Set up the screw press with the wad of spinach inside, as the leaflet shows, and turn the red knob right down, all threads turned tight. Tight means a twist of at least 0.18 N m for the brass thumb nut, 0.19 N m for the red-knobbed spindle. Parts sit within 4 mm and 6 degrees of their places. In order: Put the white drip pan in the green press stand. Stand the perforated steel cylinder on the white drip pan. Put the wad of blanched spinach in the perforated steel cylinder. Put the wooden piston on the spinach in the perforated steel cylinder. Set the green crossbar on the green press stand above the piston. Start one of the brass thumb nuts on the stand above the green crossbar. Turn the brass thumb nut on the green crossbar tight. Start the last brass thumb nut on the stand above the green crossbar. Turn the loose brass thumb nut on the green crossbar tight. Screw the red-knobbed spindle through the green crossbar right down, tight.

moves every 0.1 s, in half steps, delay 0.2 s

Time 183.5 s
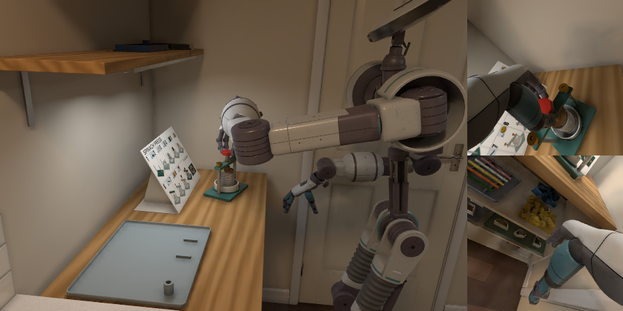C518 R590702653509599505403508524119t521486652i530630654m506630655e723628641 L499626642500600500546500411041t526473653i529413654m505410654e516573504

hold
L497500498500514500500t491485497i500508499
L497500498500524500500
L495500497500530500500
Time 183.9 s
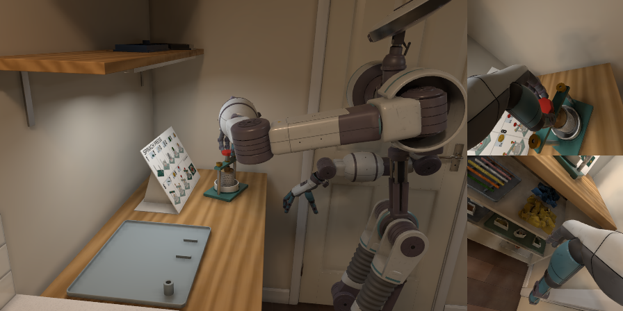C518 R590702653509599505403508524119t521486652i530630654m506630655e723628641 L499625642500600500539500408041t527473653i529413654m505410654e516573503

L493500496500528500500t489486496m501507498
L492500497500518500500
hold
hold
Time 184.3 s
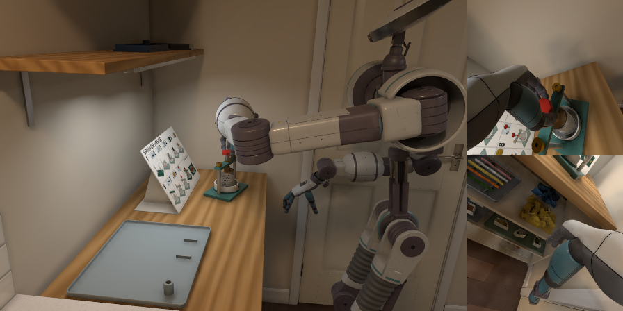C518 R590702653509599505403508524119t521486652i530630654m506630655e723628641 L499625642500600500523500403040t527472653i529414654m506410654e516573502

Lt493490498i500505499m501505499
Lt497497500i500502500m500502500
Lt500501500i500499500m500499500
L492500497
Lt499500500i500499500m500499500
L497496498t499500500m500499500
